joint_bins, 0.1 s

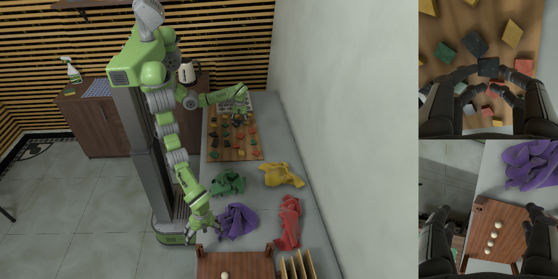R joints 68 -3 56 63 112 158 27, 244 -606 179, 0 0 -100, 96 28 0, 126, tips 18 -74 147, 18 74 147, -18 74 147, -18 -74 147. L joints 3 -17 52 70 132 132 -63, 461 216 79, 0 0 -100, 98 -20 0, 32, tips 18 24 146, 18 -24 146, -18 -10 142, -18 10 143. Torso joints 800. Base. Camera 325 -1084 1129, -4 74 -68, 100 0 -6

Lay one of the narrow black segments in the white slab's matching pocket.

128 128 128 128 128 128 128 255 128 128 128 128 128 128 128 128 128 128 128 128 137 130 125 131 126 130 151 35 128 128 128 128 128 128 128 128 128 128 128 128 128 128 128 128
